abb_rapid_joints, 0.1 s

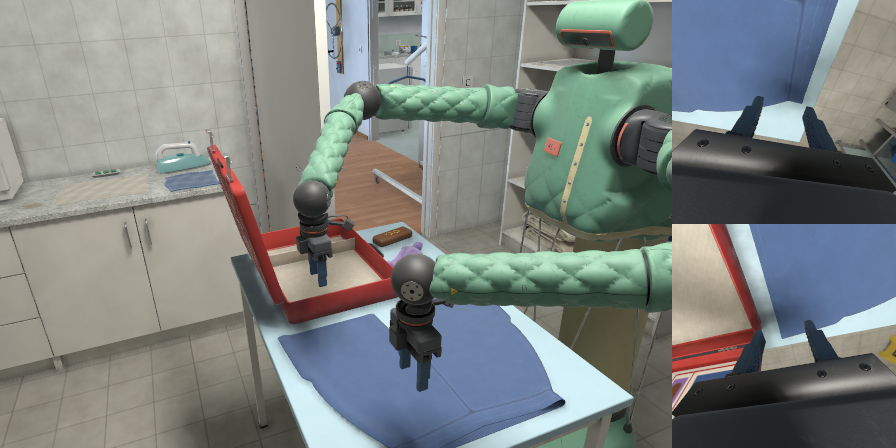R joints 99 20 -112 79 -77 73 -124, 899 -13 188, -1 0 -100, 0 100 0, 56. L joints 86 53 -95 92 87 -82 39, 841 370 161, 0 -1 -100, 0 100 -1, 56. Torso joints 726. Base. Camera 1219 1009 808, -31 -86 -41, -93 36 -4
T_ROB_R: MoveAbsJ [99.0,19.6,-112.2,78.7,-77.4,73.1,-124.3], vmax, fine, tool0;
T_ROB_R: g_MoveTo 56.0;
T_ROB_L: MoveAbsJ [86.2,53.2,-94.8,92.3,87.2,-81.7,39.2], vmax, fine, tool0;
T_ROB_L: g_MoveTo 56.0;
Set_torso [725.5];
Set_base [0.0,0.0,0.0];

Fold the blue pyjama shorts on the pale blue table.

T_ROB_R: MoveAbsJ [95.9,16.0,-112.1,70.0,-77.4,72.5,-128.9], vmax, fine, tool0;
T_ROB_L: MoveAbsJ [84.7,52.1,-94.8,88.6,86.6,-80.3,36.9], vmax, fine, tool0;
